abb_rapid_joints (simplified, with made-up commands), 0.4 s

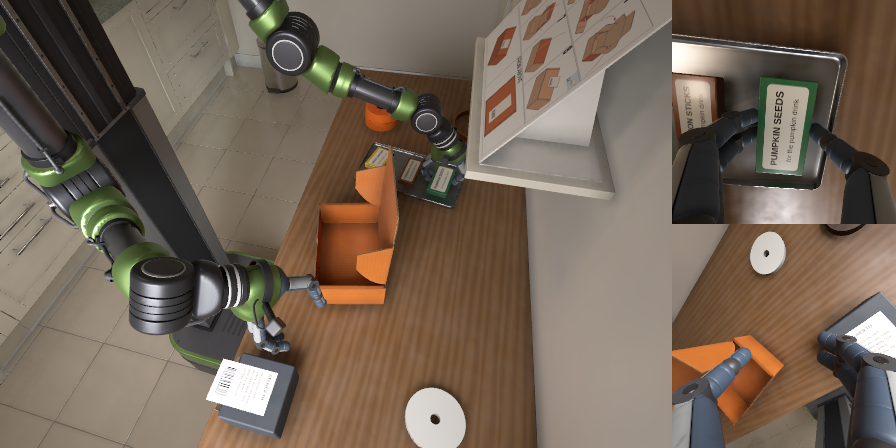R joints 29 -12 119 57 -83 95, 471 -289 219, 41 10 -91, -52 -79 -32, 73, tips 0 -45 146, 12 44 146, -12 44 146. L joints 6 28 43 5 -30 160, 671 294 23, 2 14 -99, 99 -14 0, 53, tips 0 35 145, 12 -35 147, -12 -35 147. Torso joints 819. Base. Camera 623 -503 812, -20 57 -80, 96 28 -4
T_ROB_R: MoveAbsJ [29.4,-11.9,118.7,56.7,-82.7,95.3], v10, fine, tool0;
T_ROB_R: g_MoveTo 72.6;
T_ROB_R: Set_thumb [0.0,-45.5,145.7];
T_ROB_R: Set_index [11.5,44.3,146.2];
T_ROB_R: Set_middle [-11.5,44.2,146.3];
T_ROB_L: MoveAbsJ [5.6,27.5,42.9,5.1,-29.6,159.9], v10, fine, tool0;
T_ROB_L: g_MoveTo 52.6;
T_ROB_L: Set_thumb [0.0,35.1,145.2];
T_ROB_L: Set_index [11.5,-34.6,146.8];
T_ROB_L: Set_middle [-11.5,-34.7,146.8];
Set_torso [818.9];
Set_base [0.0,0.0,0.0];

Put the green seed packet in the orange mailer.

T_ROB_R: MoveAbsJ [29.5,-12.0,118.8,56.8,-82.8,95.3], v10, fine, tool0;
T_ROB_R: g_MoveTo 72.1;
T_ROB_R: Set_thumb [0.0,-45.2,145.4];
T_ROB_R: Set_index [11.5,43.6,146.2];
T_ROB_L: MoveAbsJ [5.5,23.3,56.3,4.5,-38.8,160.5], v150, fine, tool0;
T_ROB_L: g_MoveTo 37.6;
T_ROB_L: Set_thumb [0.0,23.9,143.4];
T_ROB_L: Set_index [11.5,-25.1,145.2];
T_ROB_L: Set_middle [-11.5,-25.4,145.6];
